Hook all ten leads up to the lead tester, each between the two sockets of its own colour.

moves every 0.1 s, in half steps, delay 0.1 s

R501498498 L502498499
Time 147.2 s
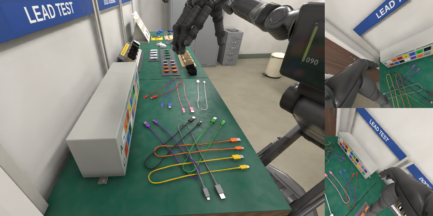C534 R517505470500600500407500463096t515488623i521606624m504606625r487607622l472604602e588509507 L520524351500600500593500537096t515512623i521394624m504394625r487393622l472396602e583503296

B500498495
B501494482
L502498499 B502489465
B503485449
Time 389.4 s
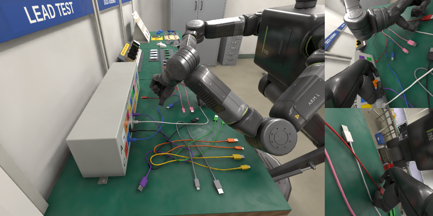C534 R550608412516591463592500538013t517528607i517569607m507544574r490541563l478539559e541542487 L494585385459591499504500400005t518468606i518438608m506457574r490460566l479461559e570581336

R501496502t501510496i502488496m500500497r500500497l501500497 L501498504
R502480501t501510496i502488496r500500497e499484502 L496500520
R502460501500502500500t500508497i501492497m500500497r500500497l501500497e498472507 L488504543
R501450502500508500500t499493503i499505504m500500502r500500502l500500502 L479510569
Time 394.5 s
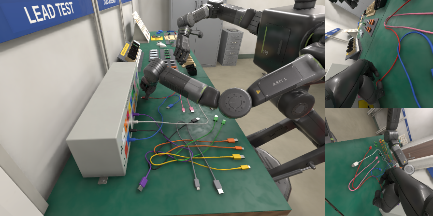C534 R518577466460591491521500402009t517530606i518564608m507544575r490540566l479539560e579521552 L478607430460592504491500400005t518468606i518438608m506457574r490460566l479461559e556575365

L501510498
hold
Li500500501
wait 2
Lt500495500i500504501
hold
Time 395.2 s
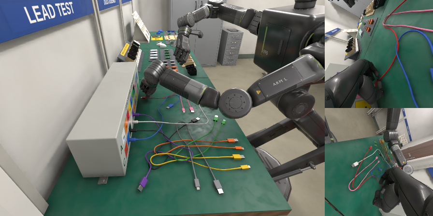C534 R518577466460591491521500402009t517530606i518564608m507544575r490540566l479539560e579521552 L478608431460591504491501400005t517468606i518439607m506457574r490460566l479461559e556576366

Li500504500
Li500505500
hold
Lt500499501i500504501
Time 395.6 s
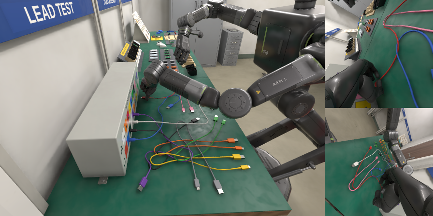C534 R518577466460591491521500402009t517530606i518564608m507544575r490540566l479539560e578521552 L478608431460591504491501400000t517463606i518442607m506457574r490460566l479461559e556576366

Lt500498501i500504501
Lt500498500i500504500
Lt500496500i500504500
Lt500496500i500504500
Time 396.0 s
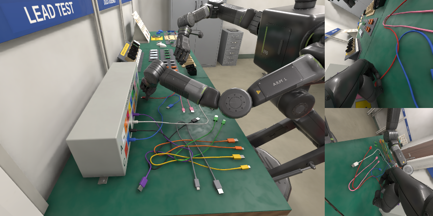C534 R518577466460591491521500402009t517530606i518564608m507544575r490540566l479539560e578521552 L478608431460591504491501400000t517461607i519447608m506457574r490460566l479461559e556576366

L501504496t500496500
Lt500499499i500501499
Lt501495497i501505497m500500499r500500498l500500499
Lt501492495i501508496m500500497r500500497l501500497
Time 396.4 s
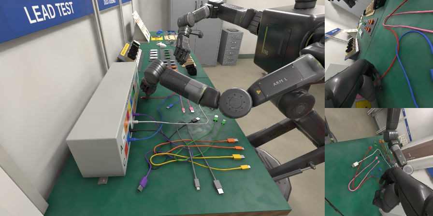C534 R518577466460591491521500402009t517530606i518564608m507544575r490540566l479539560e578521552 L478608431460591504491501400000t517460607i519447608m506457574r490460566l479461559e556576366

Lr500500497
L499504496m500500497r500500497l501499497
Lm500500497r500500497
L496504495i501508496m500500497r500500497l500500498
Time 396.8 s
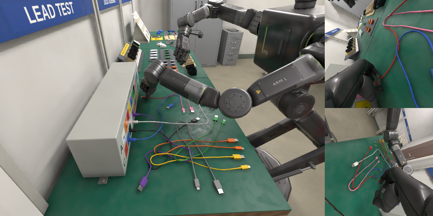C534 R518577466460591491521500402009t517530606i518564608m507544575r490540566l479539560e578521552 L478608431460592504491501400000t517460607i519448608m506457571r490460563l479461556e556576366

Lm500500497r500500497l500500498
Lm500500497l500500498
L499504496m500500497r500499497l500499498
Lm500500497l500499498
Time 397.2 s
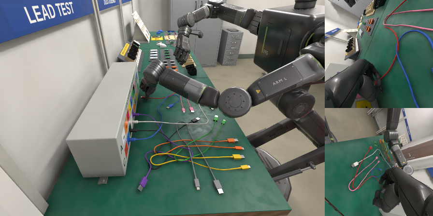C534 R518577466460591491521500402009t517530606i518564608m507544575r490540566l479539560e578521552 L477608431460592504491501400000t517460607i519448608m506457567r490460559l479460554e556575366

Lm500499498
Lm500499498r500499499l500499499
L499500496l500499499
L499494496m500499499r500499499
L501482496r499499499
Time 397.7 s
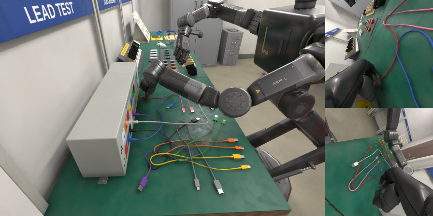C534 R518577466460591491521500402009t517530606i518564608m507544575r490540566l479539560e578521552 L477608431460592504491500400000t517460607i519448608m507456563r490458557l478459551e556575366

L501470498t501491495r499498499
L501462498t501494496i501506496
L502460499t501496498i501504498
L504468499m500500501r500500501l501500501
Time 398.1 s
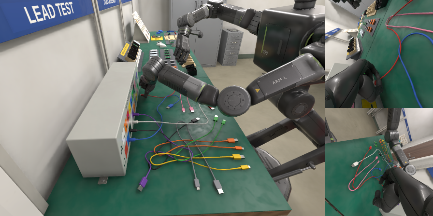C534 R518577466460591491521500402009t517530606i518564608m507544575r490540566l479539560e579521552 L477604430460592504491500400000t517460607i519448608m507455563r490457556l478458551e555573366

Lm500501502r500501502
L501494498l501501501
Ll500501501
Lm500500501
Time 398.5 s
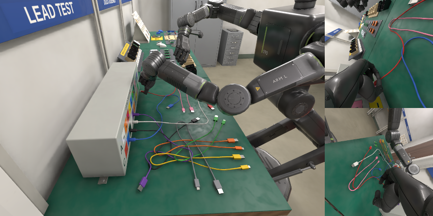C534 R518577466460591491521500402009t517530606i518564608m507544575r490540566l479539560e579521552 L477600430460592504491500400000t518461607i519448608m507455564r490457557l478458552e554572365

hold
hold
R495494476497498505500 L519490480t501491495i501507495m500500501r500500501l501500501
R485490450493496511500 L535482458t502486492i502512492
R477486423488494516500 L548478431t502484489i503514490m500500499r500500499l500500499
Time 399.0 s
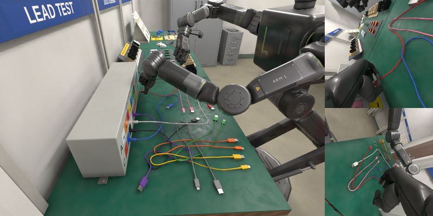C534 R518577465459591490522499402009t517530606i518564608m507544575r490540566l479539560e578521551 L478599430460592504491500400000t517460607i519448608m507456565r490458558l478459553e555572364

R472484408485494521500e450492461 L550476418t503482488i504516488
R469484403482494524500e449494457 L542478406t503480485i504519486m500499498r500499498l500499498
R468484401482494524500e448496453 L530480399500498500500t504477482i505521483
R467484399482492524500e444504446 L520484394t505474479i506523480
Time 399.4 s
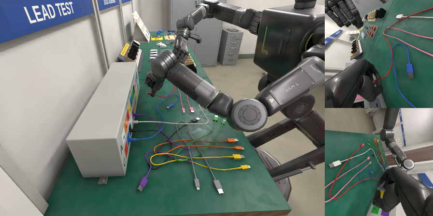C534 R512574448448583480526493404009t517530606i518564608m507544575r490540566l479539560e569519544 L486595414459591504491500400000t517460607i519448608m507455564r490458557l478459552e561576349

R467484397482492524500e444502440 L513486392499496498500t505472476i506525477m500500499r500500499
R467484397480492525500e448500438 L511488390499496498500t505474479i506523480
R467480399480492525500 L509484391500496500500
R467484399480492525500 L511486392500496500500t504478483i505520484m500499498r500499498l500499499
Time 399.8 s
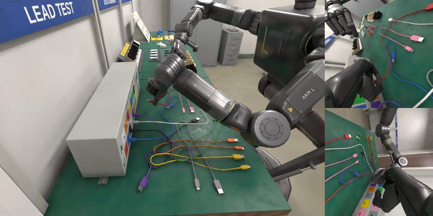C534 R504571428437571468533486407009t517530606i518564608m507544575r490540566l479539560e558519532 L489592393459591503494500400000t518459607i519449608m507455563r490457556l478458551e567576336

R467484399482494524500 L511486390500496500500t503481487i504517487
R467484397480494525500 L511490390500496500500t502483489i503515489m500500499r500499499
R467482399483492526500e461520420 L511494392500496500500m500501501e531492459
R467486405482492524500e465556431 L511502398499494498500r500500501l501501501
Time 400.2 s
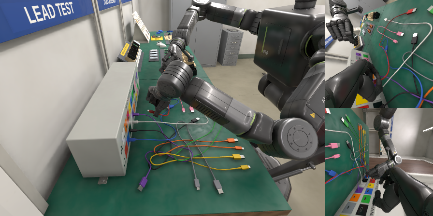C534 R497567406429555456540481410009t517530606i518564608m507544575r490540566l479539560e548518516 L491590371459591502496500400000t517459607i519448609m507454561r490456555l478457550e574574324

R468486409482494524500e470576434 L510508403499494498500
R468486409482494522500e475556424 L510512403500494500500
R467484405482494524500e478526408 L511512398498494501500
R468482401482492524500 L510516401498494501500
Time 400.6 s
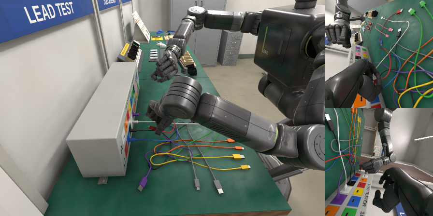C534 R489564387424538447548477415009t517530606i518564608m507544575r490540566l479539560e542529502 L493592350460591501500501400000t518459608i519448609m507455562r490456556l478458551e580573317

R466484402482492524500 L504520411499494502500
R466484408482494524500 L487522450500496506500
R471486419484494522500 L468526499498498509500
R479488437486496517500 L463524530498500509500t503483488i504516488
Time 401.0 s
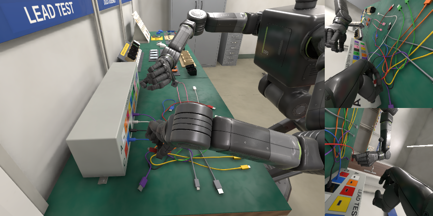C534 R482561366423518440556476421009t517530606i518564608m507544575r490540566l479539560e540531481 L493596333458591499504501400000t518459608i519448609m507455562r490456556l478458551e584572313

R485490457491496513500e510532436 L468518533498500509500i503516488
R493494477494498508500e507526462 L483508520
R500496492497500503500 L495502510499500504500
hold
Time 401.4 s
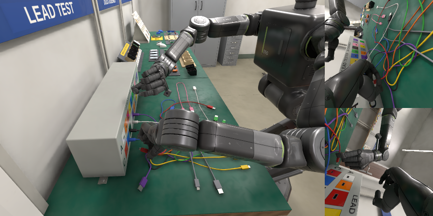C534 R479559356423507436561476424009t517530606i518564608m507544575r490540566l479539560e541537468 L486600338453588499504500400000t517459608i519448609m507455562r490456556l478458551e581573317

hold
hold
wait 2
R501496504 L503496503
R500496508 L502496506
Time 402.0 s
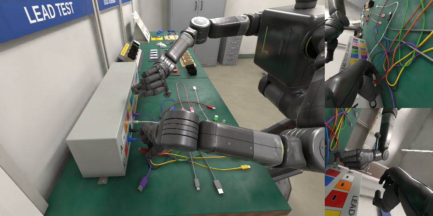C534 R479559356423507437560476424009t517530606i518564608m507544575r490540566l479539560e541537467 L486601338452588498504500400000t518459608i519448609m507455562r490456556l478458551e581574317

hold
hold
hold
L501496502
L492498502t502487491i503512491
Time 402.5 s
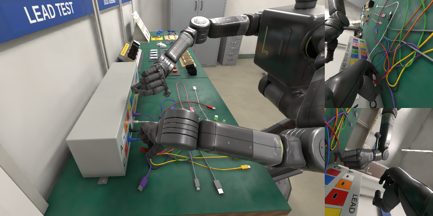C534 R478559356423507437560476424009t517530606i518564608m507544575r490540566l479539560e541537468 L486601338452588498504500400000t518459608i519448609m507455562r490456556l478458551e581574317

L482498503t501489493i502510493
L478500504499500498500t501491495i502508495
L476498503t501493495i501507495
L478500503t501494496i501506496
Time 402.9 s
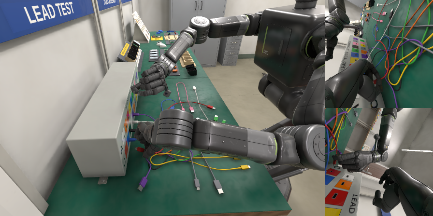C534 R478559356423507437560476424009t517530606i518564608m507544575r490540566l479539560e541537468 L483601338453588499504500400000t517459608i519448609m507455562r490456556l478458551e578573319

L482498501m500500501r500501501
L490498501t501495497i501505497m500500502l500500501
Lm500501503r500501502l501501502
Li501504497m500501503r500501502l501501502
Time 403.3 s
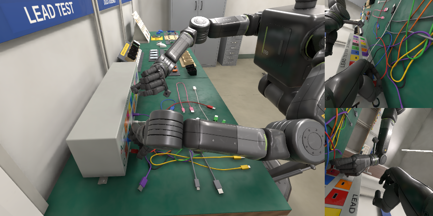C534 R478559356423507437560476424009t517530606i518564608m507544575r490540566l479539560e541537468 L479601339453588498504500400000t517460608i519448609m507455563r490457556l478458551e574571321

Lm500501503r500501502l501501502
Lr500501502
Lm500500502l500500502
hold
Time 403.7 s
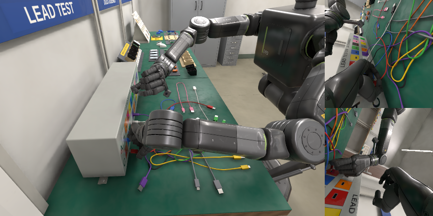C534 R479559356423507437560476424009t517530606i518564608m507544575r490540566l479539560e541537468 L479601339453588498504500400000t517460607i519448609m507456567r490459559l479460553e574571321

Ll500500501
hold
L501496502
L498494501
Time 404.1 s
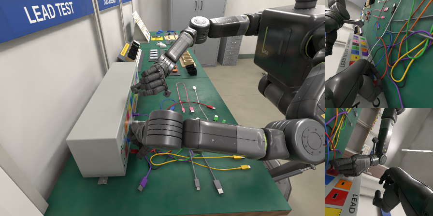C534 R478559356423507437560476424009t517530606i518564608m507544575r490540566l479539560e541537468 L479601339453588498504500400000t517460607i519448609m507456568r490459560l478460555e574571321

L496494501
L496494501
L496496501
L494496502
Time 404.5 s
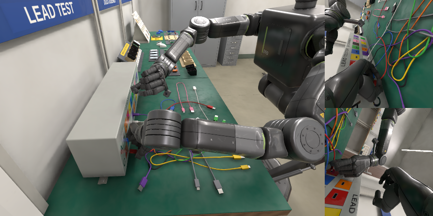C534 R478559356423507437560476424009t517530606i518564608m507544575r490540566l479539560e541537468 L478601338453588498504500400000t517460607i519448609m507456568r490459560l478460555e573570322

hold
hold
hold
hold
L499496502i501505497
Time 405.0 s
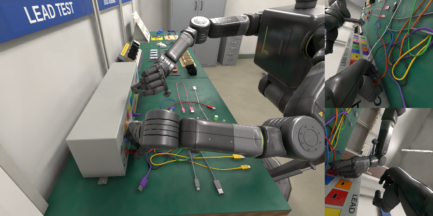C534 R479559356423507437560476424009t517530606i518564608m507544575r490540566l479539560e541537468 L477601338453588498504500400000t517460607i519448608m507456568r490459560l478460555e572570322

L499494502501500502500t501494497m500500499r500499499l500500499
L497492503499500504500i501506497m500499498l500500498
L497492503500500506500r499499498
L497492503500500506500m500500498l500499499
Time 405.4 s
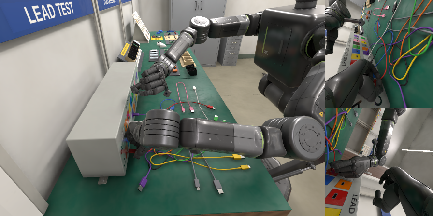C534 R479559356423507437560476424009t517530606i518564608m507544575r490540566l479539560e541537468 L477600338452588498504500400000t518460607i519448608m507456566r490458559l478460553e572570322

hold
L497494503499500504500m500500499
Lr500500499l501500499
L497494503501500502500
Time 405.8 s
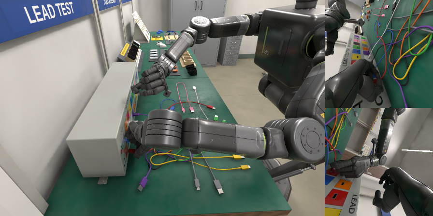C534 R479559356423507437560476424009t517530606i518564608m507544575r490540566l479539560e541537468 L477600338450586498504500400000t518460607i519448608m507456565r489458558l478459553e573571322

hold
hold
L495496504488500502500t501491495i502508495r500500501l500500501
L495496504477500501500t503481488i504516488m500500501
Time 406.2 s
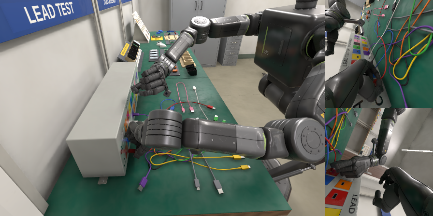C534 R479559356423507437560476424009t517530606i518564608m507544575r490540566l479539560e541537468 L477600338450586498504500400000t518460607i519448608m507456565r490458557l478459552e573571322

L495494504469500501500t505472477i506524478
L495492506469500501500t506469472i507527473m500500499r500500499
L495494506473500502500t506469472r500499498l500500499
L494496506478500503500
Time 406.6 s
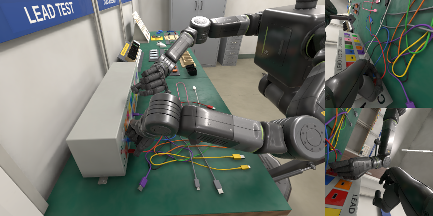C534 R479559356423507437560476424009t517530606i518564608m507544575r490540566l479539560e541537468 L477600338450584481504480402000t518459607i519449608m507456565r490458558l478459553e573569321

Li507527474m500499499l500499499
hold
Ll501500499
Lm500500499
Lr500500499
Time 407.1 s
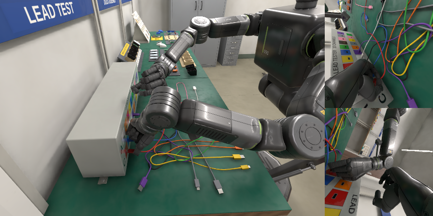C534 R479559356423507437560476424009t517530606i518564608m507544575r490540566l479539560e541537468 L477600338450583475504473404000t518458607i519448608m507455563r490457556l478458551e573569321

hold
hold
L495494504514502504500
L494494502527502506500
L494494502525502505500
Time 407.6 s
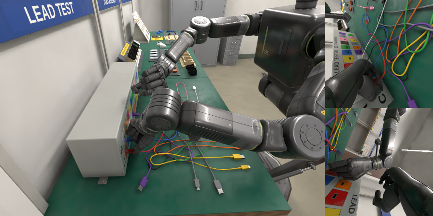C534 R479559356423507437560476424009t517530606i518564608m507544575r490540566l479539560e541537468 L477600338448583480504479402000t518458607i519448608m507455563r490457556l478459551e573569321

L494496502511500503500
hold
hold
hold
L493494504515500508500
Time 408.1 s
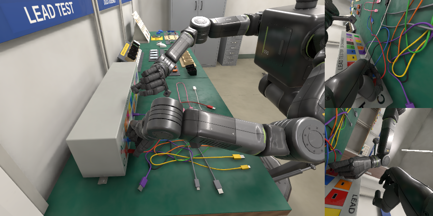C534 R479559356423507437560476424009t517530606i518564608m507544575r490540566l479539560e541537468 L477600338448584486504486401000t518458607i519448608m507455563r490457556l478459551e574570321

L490494503529502514500
L488494502526502515500
L486494502512500511500
L485492505502500508500
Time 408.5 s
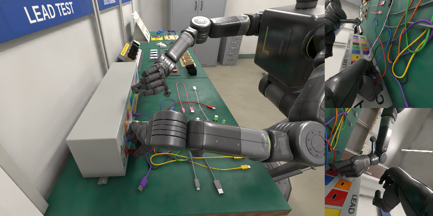C534 R479559356423507437560476424009t517530606i518564608m507544575r490540566l479539560e541537468 L476600338443582498504500400000t518458607i519448608m507455563r490457556l478459551e576573320

L483492505
L486492502
Lt506471473
L486492502
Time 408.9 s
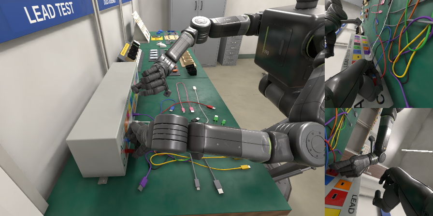C534 R479559356423507437560476424009t517530606i518564608m507544575r490540566l479539560e541537468 L476600338441581498504500400000t518458606i519448607m507455563r490457556l478459551e576573321

L487492504
L487494506
hold
hold
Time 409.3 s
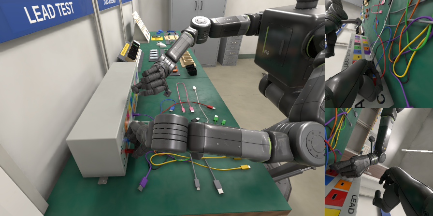C534 R479559356423507437560476424009t517530606i518564608m507544575r490540566l479539560e541537468 L475600338441581498504501400000t518458606i519448607m507455563r490457556l478459551e576573321

R508506512508494498500t500502500i500497500 L496496501t506471474i507527475
R516514524513488496500t501504499i501496498m500500499l500500499e496478522 L504496499t504479483i505520484m500501503r500501502l500501501
R524518537522482496500t500502500i500498500l501500500e495466533 L504496501t501496496i501503496m500502507r500502507l501501503
R534522542525478494500t500503499i500496499r500500499l500500499e496454528 L504494501t500510501i499489500r500502506l501502507
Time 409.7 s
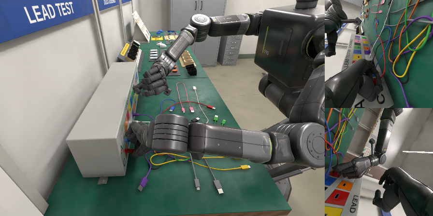C534 R480560358425510434563478425006t518532606i518562608m507544574r490540566l478539560e541535470 L476600338440580498504501400000t518458606i519448607m507455563r490457556l478459551e577573320

R539522545529474493500t501507497i501492497m500500497r500500497l500500498e502438520 L508484500t500513501i498487500l500501505
R539524547531472493500t500499500i500501500m499500501r500500501l500500501e504444513 L515472500t500515502i498487501m499500506r500500502
R538526549531474493500r500500501l500500501e503458511 L528468504499500498500t500506500i499495501r500500502l500500502e512500490
R537528547531474493500t499496502i499505502m500500502e503470510 L541466511500500494500r500500502
